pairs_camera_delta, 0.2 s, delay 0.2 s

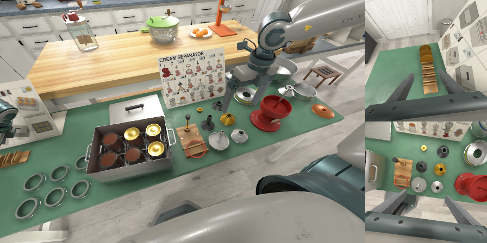R 227 -66 549, 0 61 79, 95 -25 20, 128. L -803 124 595, -63 63 45, -32 -75 58, 82. Base. Camera 654, 0 -61 -79

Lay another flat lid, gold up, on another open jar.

R: position x=+0 y=+0 z=+0 | L: position x=-56 y=+29 z=+19 rotation rx=-1.6 ry=-4.0 rz=+3.8 | base forward=+0 left=+0 turn_left=+0.0
